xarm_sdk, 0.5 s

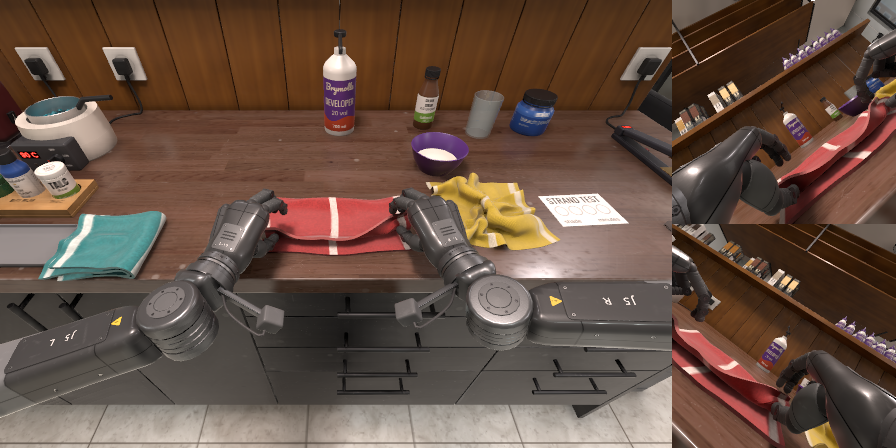R 525 -113 950, 74 23 -63, 60 19 78, 21, tips 15 31 124, 23 67 125, 6 66 125, -10 41 63, -21 39 57. L 515 103 952, 75 -23 -63, -60 18 -78, 34, tips 15 -22 124, 23 -71 125, 6 -71 125, -10 -40 66, -22 -39 60. Base. Head 0 39. Camera 121 0 1333, 72 0 -70, 0 -100 0
right.set_servo_cartesian([524.5, -113.2, 950.3, 129.1, 0.0, 107.3])
right.set_gripper_position(185)
right.move_thumb(15.4, 30.5, 124.3)
right.move_index(23.3, 66.8, 124.9)
right.move_middle(6.2, 66.1, 125.2)
right.move_ring(-9.7, 40.7, 62.6)
right.move_little(-21.2, 39.4, 56.5)
left.set_servo_cartesian([515.2, 103.1, 951.8, -128.7, 0.0, -107.1])
left.set_gripper_position(299)
left.move_thumb(15.2, -22.2, 124.3)
left.move_index(23.4, -71.1, 125.4)
left.move_middle(6.3, -70.9, 124.8)
left.move_ring(-9.8, -40.2, 65.9)
left.move_little(-21.6, -38.8, 59.5)
base.move(0.0, 0.0, 0.0)
head.move(-0.1, 39.0)

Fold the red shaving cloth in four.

right.set_servo_cartesian([527.2, -112.9, 952.2, 138.0, -0.1, 107.3])
right.set_gripper_position(188)
right.move_thumb(15.4, 29.7, 124.2)
right.move_index(23.2, 66.7, 125.0)
right.move_middle(6.2, 65.9, 125.4)
right.move_ring(-9.8, 40.6, 63.5)
right.move_little(-20.6, 39.1, 58.2)
left.set_servo_cartesian([511.9, 103.4, 950.9, -136.4, 0.4, -107.1])
left.set_gripper_position(301)
left.move_thumb(15.4, -21.7, 123.9)
left.move_index(23.4, -71.3, 125.4)
left.move_middle(6.3, -71.0, 124.8)
left.move_ring(-9.9, -40.2, 65.8)
left.move_little(-21.5, -39.3, 59.3)
base.move(0.1, 0.0, 0.0)
